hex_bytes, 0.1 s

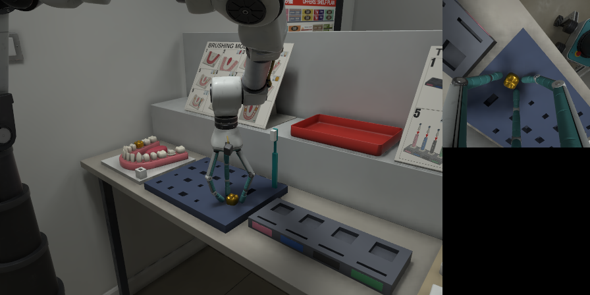R 7 448 797, 0 100 -1, -88 1 47, 41, tips 0 -41 200, 17 10 200, -17 10 199. Base. Camera 466, -1 36 93, 100 3 0

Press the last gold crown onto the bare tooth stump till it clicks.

800800800800800800D6E8008388007DF7ED8068217ED807800800800
